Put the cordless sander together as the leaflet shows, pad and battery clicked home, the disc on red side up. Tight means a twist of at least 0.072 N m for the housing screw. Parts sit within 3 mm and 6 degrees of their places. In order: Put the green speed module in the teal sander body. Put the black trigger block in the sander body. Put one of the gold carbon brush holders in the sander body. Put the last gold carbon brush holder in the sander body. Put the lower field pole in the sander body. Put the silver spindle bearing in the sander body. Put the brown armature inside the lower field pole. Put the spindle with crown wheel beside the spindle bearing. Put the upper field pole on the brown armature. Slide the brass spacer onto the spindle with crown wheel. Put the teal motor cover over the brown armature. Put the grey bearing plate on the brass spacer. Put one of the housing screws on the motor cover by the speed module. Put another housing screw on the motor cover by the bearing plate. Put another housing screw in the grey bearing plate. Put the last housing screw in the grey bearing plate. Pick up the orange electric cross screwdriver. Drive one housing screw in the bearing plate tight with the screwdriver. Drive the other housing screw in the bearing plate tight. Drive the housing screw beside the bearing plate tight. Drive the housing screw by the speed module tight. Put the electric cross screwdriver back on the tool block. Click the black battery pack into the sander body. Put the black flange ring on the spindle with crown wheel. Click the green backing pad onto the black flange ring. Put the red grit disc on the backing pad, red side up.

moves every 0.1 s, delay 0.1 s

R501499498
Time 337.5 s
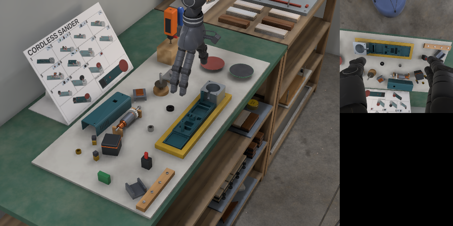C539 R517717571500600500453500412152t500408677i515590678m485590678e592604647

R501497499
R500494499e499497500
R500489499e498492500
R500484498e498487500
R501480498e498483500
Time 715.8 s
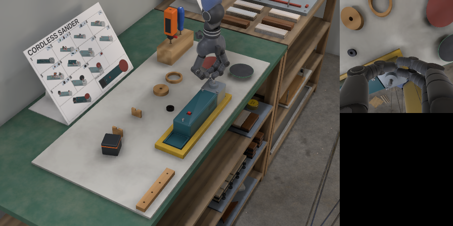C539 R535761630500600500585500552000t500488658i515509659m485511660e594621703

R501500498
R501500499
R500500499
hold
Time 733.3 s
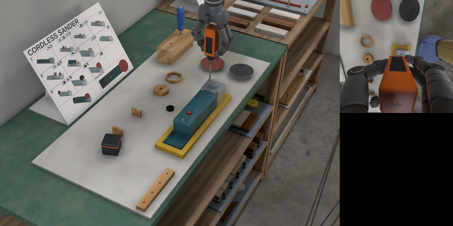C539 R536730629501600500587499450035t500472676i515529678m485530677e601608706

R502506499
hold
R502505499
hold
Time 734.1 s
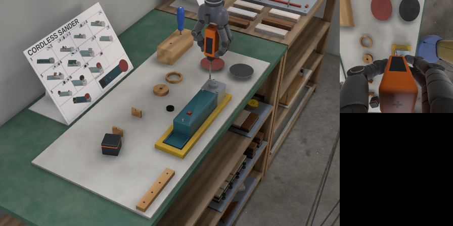C539 R536730629501600500587499450035t500472676i515529678m485530677e601608706

R502505499
R502506499
hold
R502505499
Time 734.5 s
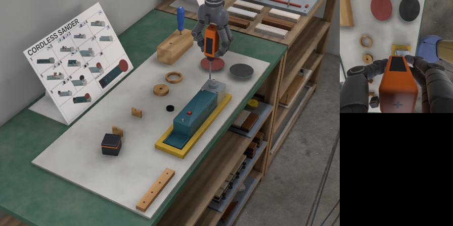C539 R536730629501600500587499450035t500472676i515529678m485530677e601609706

hold
hold
hold
hold
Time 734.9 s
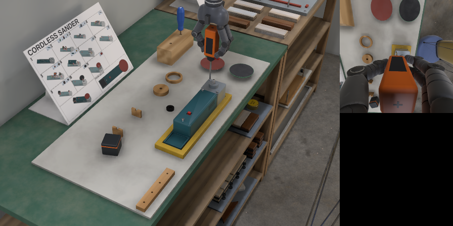C539 R536730629501600500587499450035t500472676i515529678m485530677e601609706

hold
hold
R502506499
hold
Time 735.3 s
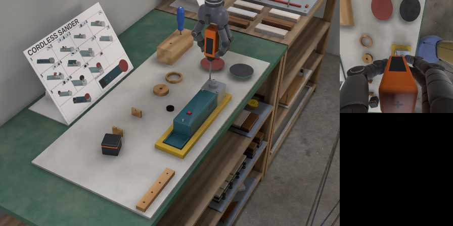C539 R536730629501600500587499451035t500472676i515529678m485530677e601609706

R502505499
hold
hold
hold
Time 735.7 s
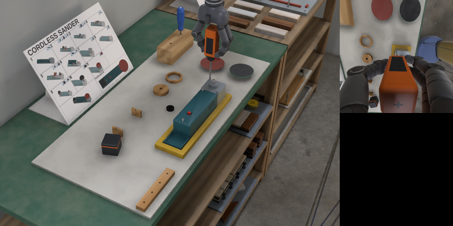C539 R536731629501600500587499451035t500472676i515529678m485530677e601609706

hold
R501504499500500500500
R501502499500499500500
R502500499500498500500
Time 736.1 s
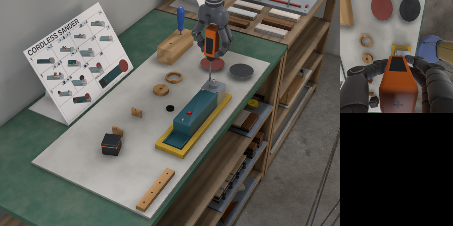C539 R536730629501600500587499452035t500472676i515529678m485530677e601609706

R502499499
hold
hold
R501499498
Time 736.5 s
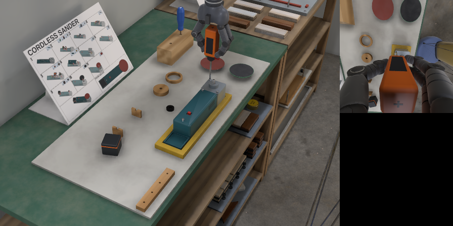C539 R536730629501600499588499453035t500472676i515529678m485530677e601609706

R501498498
R501495498
R501491499
R501487499
R501488498
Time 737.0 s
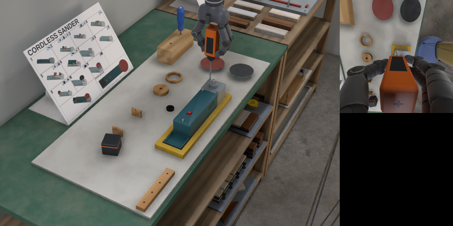C539 R536729629501600500588499453035t500472676i515529678m485530677e602608706

hold
R501496498
hold
hold
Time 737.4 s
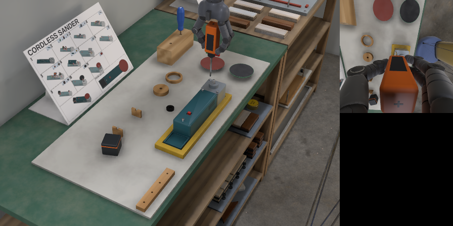C539 R536727629501600500588499453035t500472676i515529678m485530677e602607706

R501487496e499487498
R503477490e497477496
R506474475e488478491
R511482462501502499500e478489488
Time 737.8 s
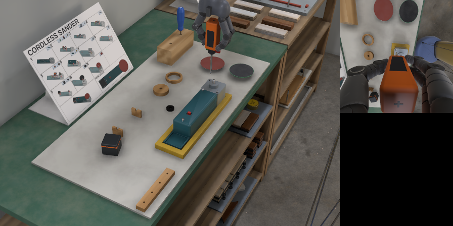C539 R537721627501600500588499453035t500472676i515529678m485530677e601602705

R511496456e469498484
R510512459500502499500e470508485
R507521474e481513491
R505519489e494513498
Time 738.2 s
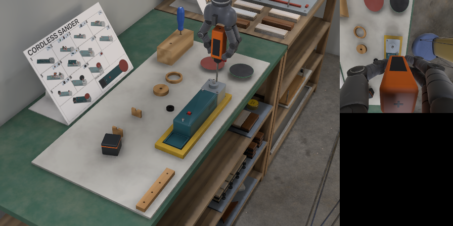C539 R541723611502600501587499450035t500472676i515529678m485530677e589600699

R503510498
hold
hold
hold
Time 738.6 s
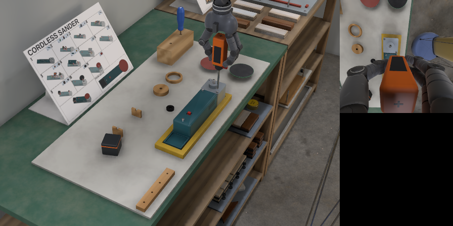C539 R542727610502600500587498450035t500472676i515529678m485530677e586603698

R500498498
R500500498
R501502499500501501500
R501502499
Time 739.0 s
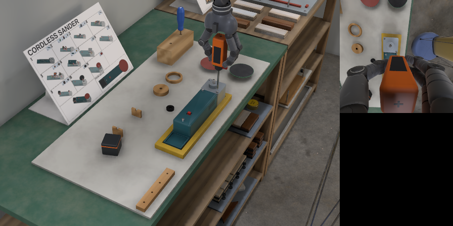C539 R541727609502600500587498450035t500472676i515529678m485530677e586603698

R502501499
R501500498
R501500498
R501500498
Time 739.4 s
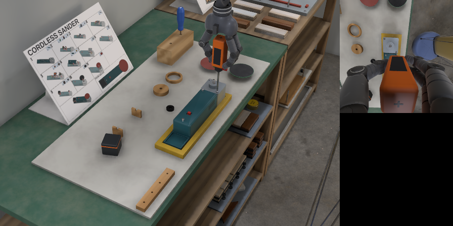C539 R541729610501600500586499450035t500472676i515529678m485530677e586604698

R501500498
hold
R501498499
hold
hold
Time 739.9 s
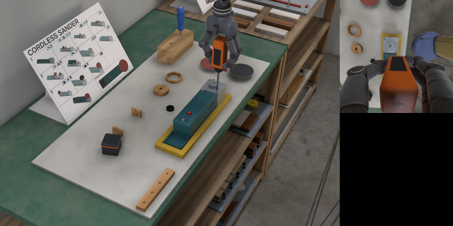C539 R541729610501600500586499450035t500472676i515529678m485530677e586605698

hold
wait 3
R501501499
R501504499
R501506499
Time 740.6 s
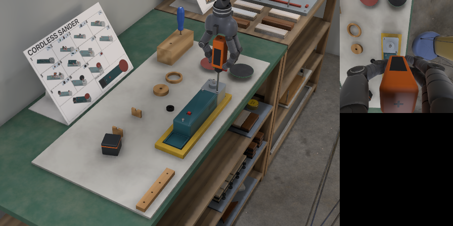C539 R541729610501600500586499450035t500472676i515529678m485530677e586605698

R501506499
R501506499
hold
hold
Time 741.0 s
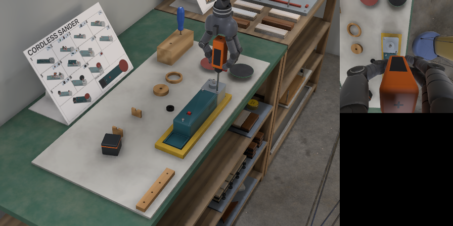C539 R541729609501600500586499450035t500472676i515529678m485530677e586605698

hold
hold
hold
hold
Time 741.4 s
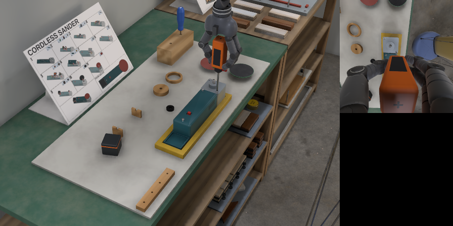C539 R541730609501600500586499450035t500472676i515529678m485530677e586605698

hold
hold
hold
R502506499
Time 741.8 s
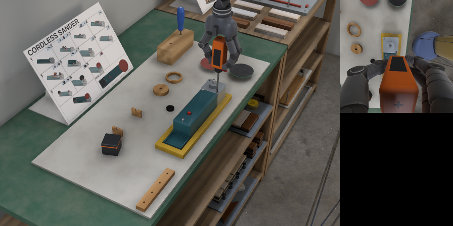C539 R541730609501600500586499450035t500472676i515529678m485530677e586605698

hold
R501505499
hold
hold
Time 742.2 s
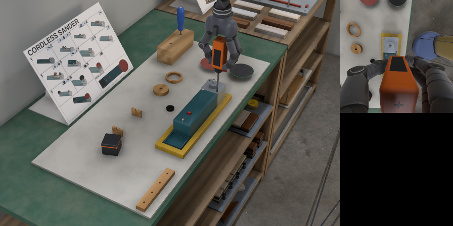C539 R541730609501600500586499450035t500472676i515529678m485530677e586605698

R502505499
R502506499
hold
hold
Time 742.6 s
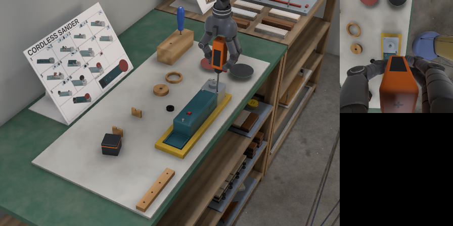C539 R541730609501600500586499450035t500472676i515529678m485530677e586605698

hold
hold
hold
hold
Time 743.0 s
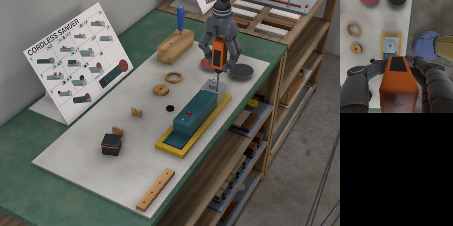C539 R541730609501600500586499450035t500472676i515529678m485530677e586606698

R501505499
hold
hold
hold
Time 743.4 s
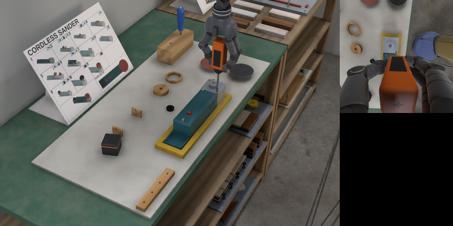C539 R541731609501600500587499450035t500472676i515529678m485530677e586606698

hold
hold
hold
hold
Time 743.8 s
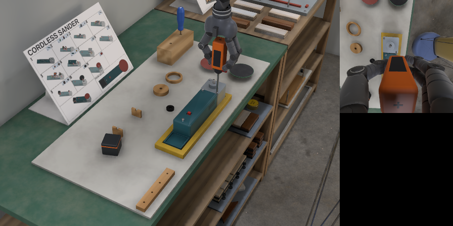C539 R541731609501600500587499451035t500472676i515529677m485530677e586606698

R502506499
hold
hold
hold
hold
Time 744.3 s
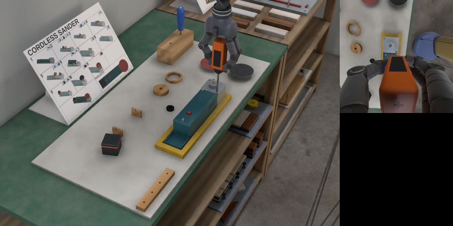C539 R541731609501600500587499451035t500472676i515529677m485530677e586606698

hold
hold
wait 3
R502503500500500500500
R502501500500498500500
